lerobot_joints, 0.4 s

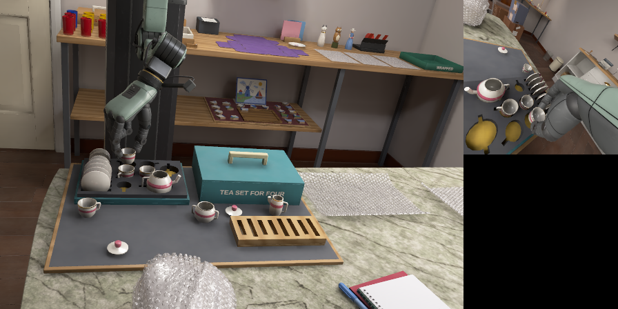R joints 3 -10 117 -31 -86 55, 460 -114 76, 0 0 -100, 48 -88 0, 18, tips 19 31 148, 20 82 149, 8 54 76, -13 52 67. Torso joints 694. Base. Camera 1435 -238 557, -84 34 -43, 31 94 14
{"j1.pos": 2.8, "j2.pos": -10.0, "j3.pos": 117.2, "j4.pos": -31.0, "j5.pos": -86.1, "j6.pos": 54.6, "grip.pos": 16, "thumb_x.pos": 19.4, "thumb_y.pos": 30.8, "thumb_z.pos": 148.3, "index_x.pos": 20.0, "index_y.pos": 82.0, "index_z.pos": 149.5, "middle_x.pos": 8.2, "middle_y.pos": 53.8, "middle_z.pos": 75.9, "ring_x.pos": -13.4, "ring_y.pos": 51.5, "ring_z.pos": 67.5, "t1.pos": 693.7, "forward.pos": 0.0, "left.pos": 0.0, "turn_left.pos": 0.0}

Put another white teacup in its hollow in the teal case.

{"j1.pos": 2.8, "j2.pos": -10.5, "j3.pos": 115.9, "j4.pos": -30.8, "j5.pos": -84.2, "j6.pos": 54.9, "grip.pos": 2, "thumb_x.pos": 20.4, "thumb_y.pos": 39.3, "thumb_z.pos": 146.6, "index_x.pos": 20.9, "index_y.pos": 73.7, "index_z.pos": 147.8, "middle_x.pos": 8.2, "middle_y.pos": 53.0, "middle_z.pos": 76.5, "ring_x.pos": -13.3, "ring_y.pos": 51.1, "ring_z.pos": 67.7, "t1.pos": 693.7, "forward.pos": 0.1, "left.pos": 0.0, "turn_left.pos": 0.0}
